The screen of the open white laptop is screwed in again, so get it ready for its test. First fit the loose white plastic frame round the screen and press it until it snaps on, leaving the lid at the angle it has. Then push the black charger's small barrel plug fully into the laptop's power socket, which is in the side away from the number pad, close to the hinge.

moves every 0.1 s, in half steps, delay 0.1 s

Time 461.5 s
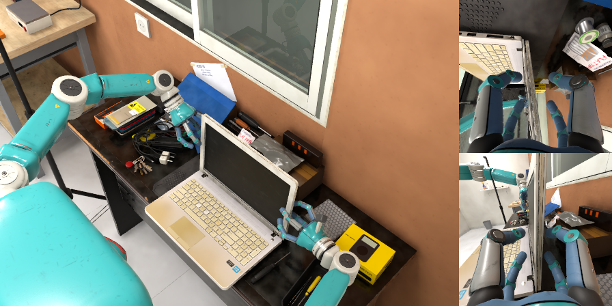C547 R538771440441501580551578537046t500470623i530500623m500530623r470500623e524758341 L472771511555571456507548587059t500536623i537500623m500464623r464500623e387711494

R501496502t500505500i495500500m500495500r505500500 L504496481t500495500i495500500m500505500r505500500
Rt500505500i495500500m500495500r505500500 L507496481t500495500i495500500m500505500r505500500
R500498500t500505500i495500500m500495500r505500500 L508496486t500495500i495500500m500505500r505500500
Rt500505500i495500500m500495500r505500500 L505498492t500495500i495500500m500505500r505500500
Rt500505500i495500500m500495500r505500500 Lt500495500i495500500m500505500r505500500
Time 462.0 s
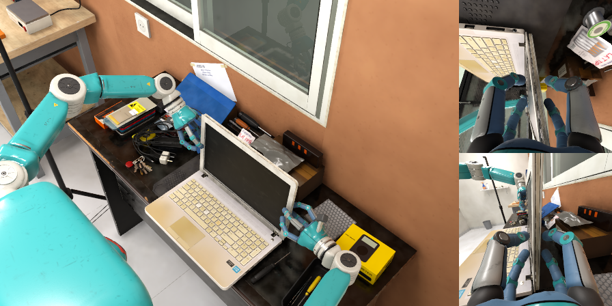C547 R539771440441501580551578537029t500479623i522500623m500522623r478500623e524757342 L474771507555571456507548587042t500527623i528500623m500472623r472500623e386710494

Rt500505500i495500500m500495500r505500500 Lt500495500i495500500m500505500r505500500
Rt500505500i495500500m500495500r506500500 L499496498t500495500i495500500m500505500r505500500
Rt500505500i495500500m500495500r506500500 Lt500495500i495500500m500505500r505500500
R497496499t500505500i499500500m500497500r506500500 Lt500495500i494500500m500505500r505500500
Rt500500499m500500499r506500500 Lt500495500i494500500m500505500r505500500
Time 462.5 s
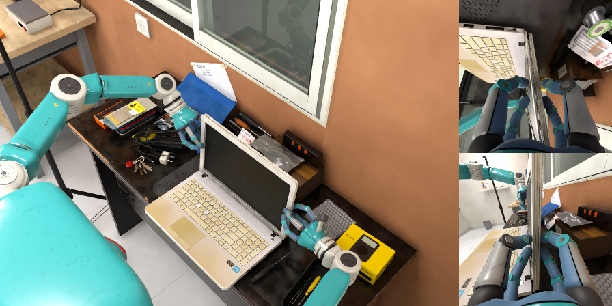C547 R539771440441501581551578537018t500486623i517500624m500517624r485500624e524757342 L474771507555571456507548587027t500520623i521500623m500479623r479500623e386710494

Rt500501500i497500499m500497499r502500499 Lt500495500i494500500m500505500r505500500
Rt500515491i476500486m500476486r521500486 Lt500500499i494500500m500505500r501500500
Rt500528480i461500468m500461468r537500467 Lt500501500i494500500m500505500
Rt500533469i456500451m500455451r542500451 Li499500499m500505499
R500496496t500531472i457500453m500457453r541500453 L498496497m500506500
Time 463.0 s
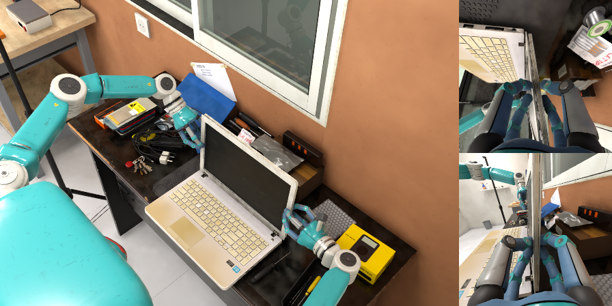C547 R538771441441501580551578537010t500490621i513500622m500513622r490500622e524757343 L474771507555571456507548587020t500519624i516500624m500485623r480500624e386710494

Rt500530473i458500454m500458454r540500454 Lt500493497i488500494m500510495r512500495
Lt500478487i468500479m500529479r532500480
Lt500472481i463500470m500536468r539500470
Lt500473481i466500471m500531472r538500468
Lt500471478i463500465m500534467r540500463
Lt500469474i461500458m500536460r542500457
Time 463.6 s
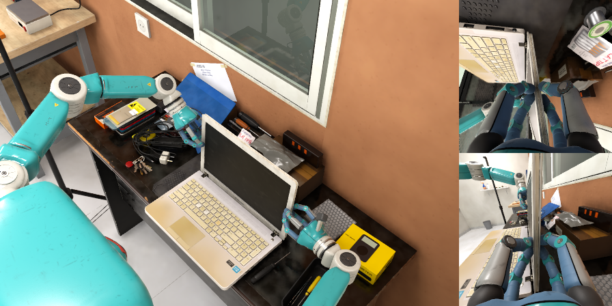C547 R538771441441501580551578537009t500490621i513500622m500513622r490500622e524757343 L474771507555571456506549587010t500515622i510500621m500491621r484500622e386710494

Lt500468472i460500455m500537457r543500454
Rt500524481i464500468m500464468r534500468 Lt500474481i466500469m500532470r537500468
Rt500509495i485500492m500485492r514500492 Lt500491496i486500492m500513492r515500492
Rt500499500i501500500m500501500r499500500 Lt500502501i501500500m500499500r499500500
Rt500498500i502500500m500502500r498500500 Lt500503501i502500500m500498500r498500500
Rt500497500i502500500m500502500r497500500 Lt500503500i504500500m500496500r497500500
Rt500497499i503500499m500503499r497500499 Lt500504500i505500500m500496500r497500499
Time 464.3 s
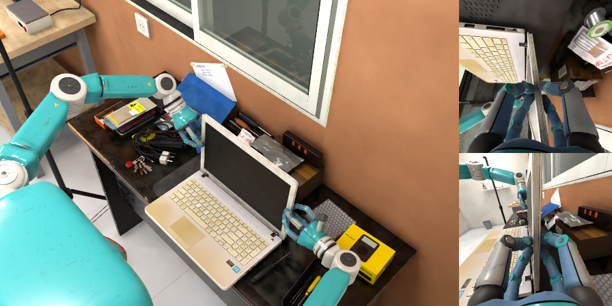C547 R538771440441501580551578537015t500487622i516500623m500516623r487500622e524757343 L474771507555571456506548587015t500518622i511500621m500489621r481500623e386709494

Rt500489501i509500500m500509500r488500500 Lt500507501i512500501m500487501r495500500
Rt500487501i510500500m500510500r486500500 Lt500507501r495500499
Rt500492501i507500500m500507500r491500501 Lt500503501i508500501m500491501r496500500
Rt500497501i503500501m500502501 Li504500501m500496501r499500500
Ri500500501r500500501
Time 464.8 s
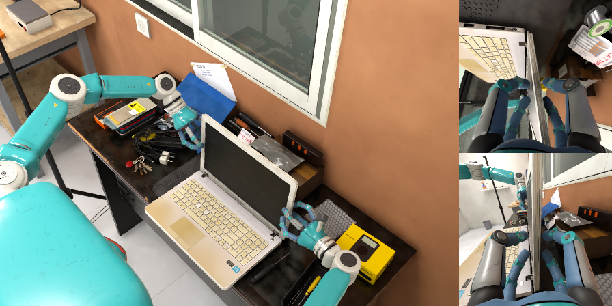C547 R539771440441501580551578537037t500475623i526500623m500526623r475500623e524757342 L474771507555571456507548587034t500524623i523500623m500477623r475500623e386710494

hold
Ri499500500
hold
R501496497 L497496499
L496494500
R501496494
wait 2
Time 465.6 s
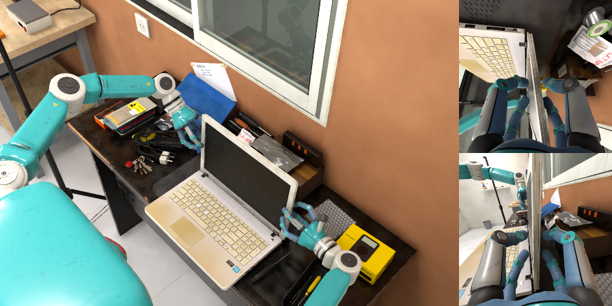C547 R539771439441501580551578537036t500475623i525500623m500525624r475500623e524757342 L474771507555571456507548587034t500524623i523500623m500476623r476500623e386709494

hold
R514498484t500505500i495500500m500494500r505500500 L485488517t500496500i496500500m500504500r504500500
R527500469499500498500 L468482532
R525506465493498493500t500505500i495500500m500494500r505500500e518484479 L456484535502500503500t500498500i499500500m500501500r502500500
R514514470486496485500t500505500i494500500m500494500r505500500e520482476 L449490532507500507500t500491496i487500494m500514494r513500494
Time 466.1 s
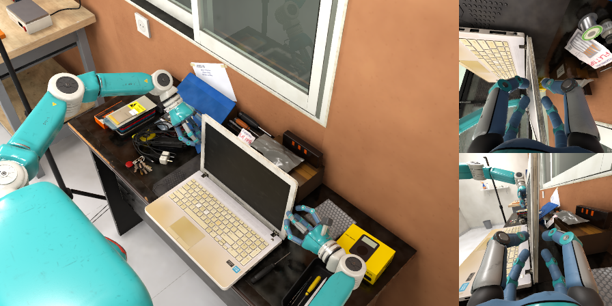C547 R543772435441503580552577536028t500479623i521500623m500521624r479500623e527755339 L469769512555571457507548587028t500521623i521500623m500479623r478500623e383709494

R501520478479494478500t500505500i495500500m500494500r505500500e517486478 L438502522516498514500t500499500i499500500m500501500r502500500
R490526488477494474500t500505500i494500500m500494499r505500500e513486480 L426518511520496521500t500492497i487500495m500513495r512500495
R485528491476494473500t500505500i494500500m500493499r506500500 L423524508522496524500t500485492i479500488m500520488r520500488
R485528491474494474500t500505500i494500500m500494500r506500500 L423526508525496525500t500503501i505500502m500495502r496500502
R486530490473494472500t500505500i494500500m500495500r506500500 L422524507526496526500t500508504
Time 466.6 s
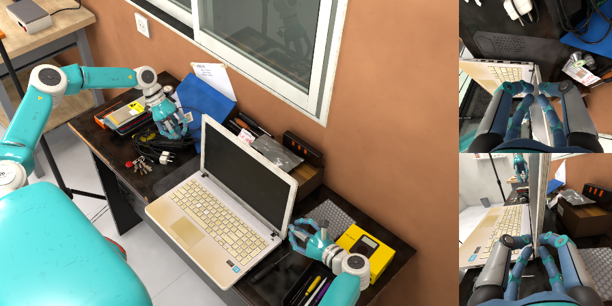C547 R542780431440532573567571523012t500486623i514500624m500512623r486500624e531751334 L451773517542586471498533594003t500509618i506500617m500493617r493500616e370699495

R485530491473494472500m500498500 L422524507524498527500t500510505
R486528492474494474500t500510495i485500492m500485492r515500492 L422524507523498526500
R486530492474494474500t500502500i498500500m500499500r503500500 L424526507525496525500r497500501e476470492
R485530491474494474500t500509495i486500492m500486492r514500492 L429532507524496523500e489474493
R485528491476492473500t500503499i494500497m500494497r506500497 L439538505520498521500e492494498
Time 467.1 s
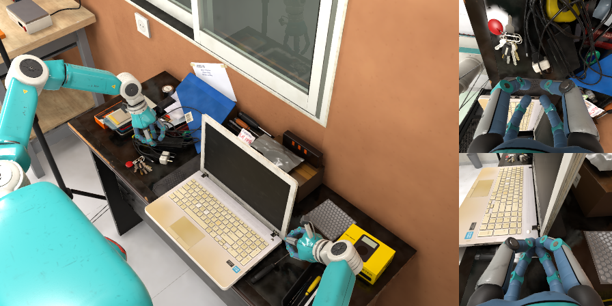C547 R539789428448561560581558512001t500492622i507500623m500507622r492500622e533747333 L431780520523597491490511599025t500519623i519500623m500481623r481500623e363692493

R486530492475492471500t500499500i501500500m500501500r499500500 L463546505511498514500e500516504
R485528495475494475500t500499501 L488548503504498507500e511526507
R491516496484498486500 L500530500
hold
Ri499500500r501500500
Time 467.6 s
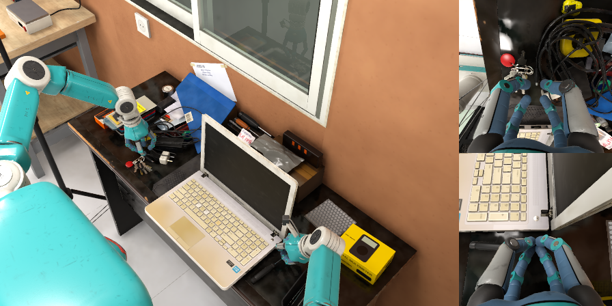C547 R536798426460582542591541506004t500491623i509500623m500509623r491500623e535741336 L422792521512599501488500599026t500520623i520500623m500481623r480500623e364695494

hold
L502500499502500499500t500496500i497500500m500503500r503500500
Rm500499500 L507512496508500497500t500495500i496500500m500504500r504500500
L509524492514500496500t500495500i496500500m500504500r504500500
L514528491516498495500t500495500i496500500m500505500r505500500e507512503
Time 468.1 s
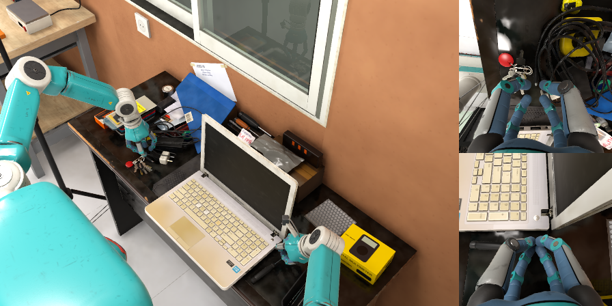C547 R536797426460582542591541506004t500491623i509500624m500509623r491500624e535742336 L423794521513599505488497599019t500516623i517500623m500483623r483500623e365695494

L514526491515498493500t500495500i496500500m500505500r505500500
L507524493t500495500i496500500m500505500r505500500
L502518496503500498500t500495500i495500500m500505500r505500500
L500512500t500495500i495500500m500505500r505500500
L497508499t500495500i495500500m500505500r505500500
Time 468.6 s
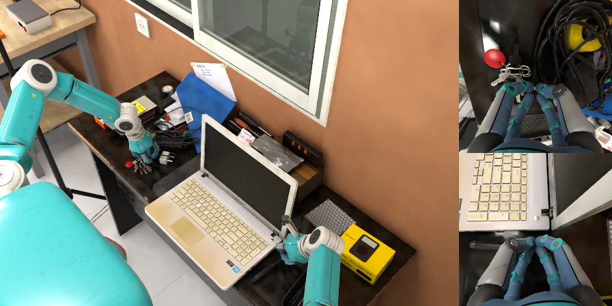C547 R536797426460582542591541506004t500491623i509500624m500509623r491500624e535741336 L426801519517598513487489599007t500509623i512500623m500489623r489500623e367698494

L497506499t500495500i495500500m500505500r505500500
L500506500i495500500m500506500r506500500
L499506498i494500499r506500499
Lt500490495i488500494m500512494r513500493
Lt500489494i487500493m500513492r514500492
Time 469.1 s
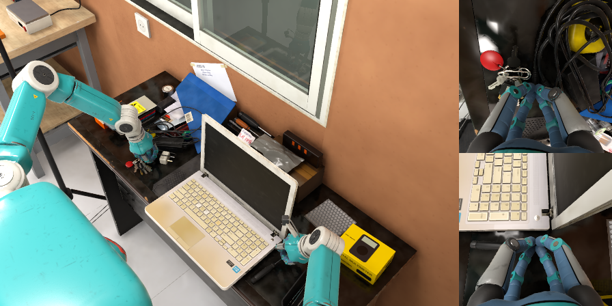C547 R536797426460582542591541506004t500491623i509500624m500509623r491500624e535741336 L426802520517598514487488598000t500507625i509500625m500493625r492500625e368699495

Li488500493m500511493r512500493
L498506497
L502504492498504501500
L508502486498510501500
L516502476497514499500
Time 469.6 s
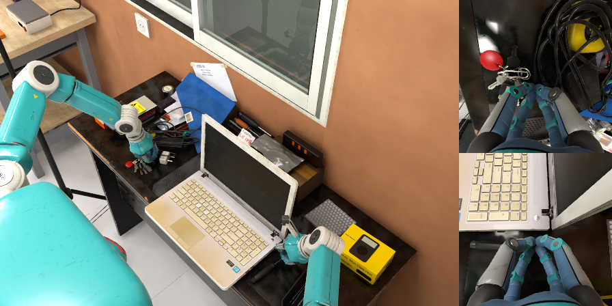C547 R536797426460582542591541506004t500491623i509500624m500509623r491500624e535741336 L426802520517598514488488599000t500507625i509500624m500494624r493500624e368699495

L523502469497516499500t500490495
L526502462500512500500
L527498464500506500500t500490494i487500493m500512493r513500492
L529496463500500500500t500489494i486500492m500513492r515500491
L528496466t500488493i485500491m500515491r516500490
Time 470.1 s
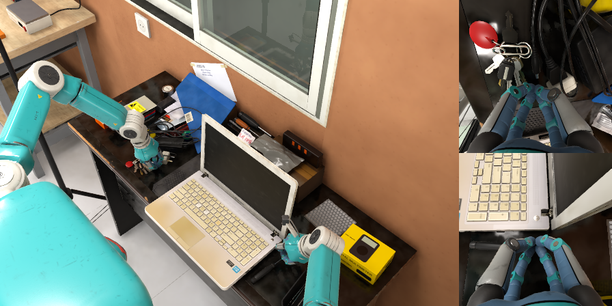C547 R536797426460582542591541506004t500491623i509500624m500509623r491500624e535741336 L433803511518598511498489599000t500505624i508500624m500494624r493500624e373698494

L525498468500496500500t500488493i484500491m500516491r517500490
L521498473t500487492i482500490m500517490r518500489
L515496479500498500500t500486492i481500489m500518489r520500488
L510496486t500492496i490500495m500509495r511500494
L505496492t500494497i493500496m500506496r507500496
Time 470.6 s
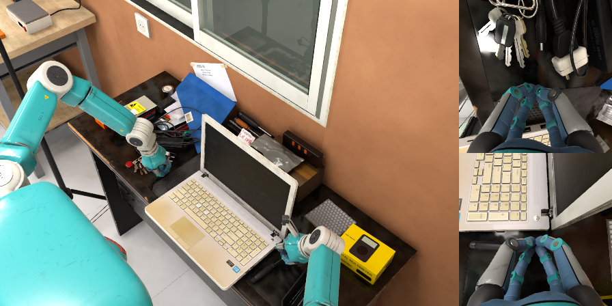C547 R536797426460582542591541506004t500491623i509500624m500509623r491500624e535741336 L439803504518598512496489599000t500505624i507500624m500495624r493500624e378698494

Li494500496
Lt500494496
hold
L497496502t500495497m500506497
L487484513497500499500t500498498i497500498m500502498r504500497e486490500
L474472526496504500500t500505499i503500499m500496499r497500499e469486500
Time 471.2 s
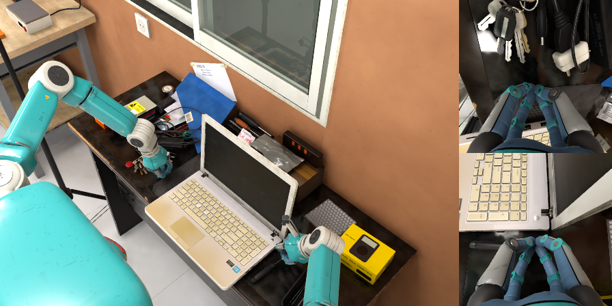C547 R536798426460582542591541506004t500491623i509500624m500509623r491500624e535741336 L439802504518598511496489599000t500506624i508500624m500494624r492500624e377697494

L461478539489508502500t500509499i507500500m500491500r492500499
L454492548485512502500t500509499
L454502548485512502500t500506500i505500500
L462504541489510502500m500497500
L476502522i501500500r499500500
